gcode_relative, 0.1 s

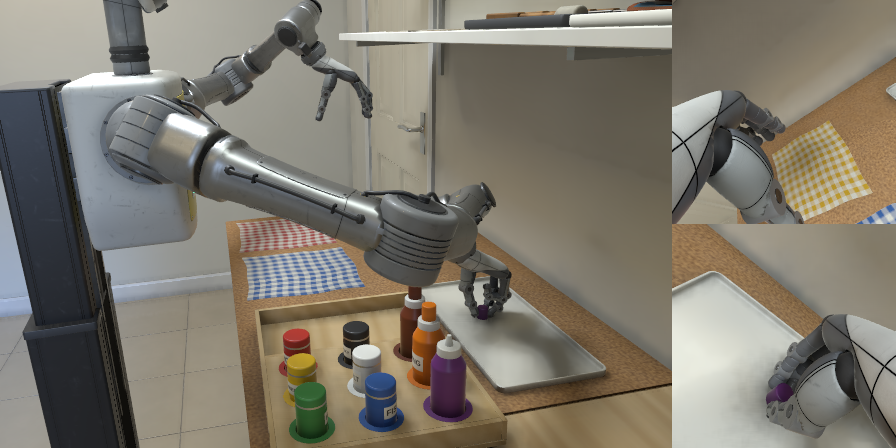R 669 -145 23, -1 1 -100, 100 0 -1, 13, tips 16 34 134, 26 62 135, 7 64 135, -11 44 67. L 513 292 372, 0 0 -100, -100 0 0, 104, tips 9 10 133, 25 -112 135, 6 -113 135, -11 -113 131. Base. Camera 135 -1095 568, 23 92 -32, 97 -26 -4

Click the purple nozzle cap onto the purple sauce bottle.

T1 G91 G1 X0.0 Y0.0 Z0.0 A0.0 B0.0 C0.0 S0.0
T1 M100 (ring) 0.0 0.5 -1.8
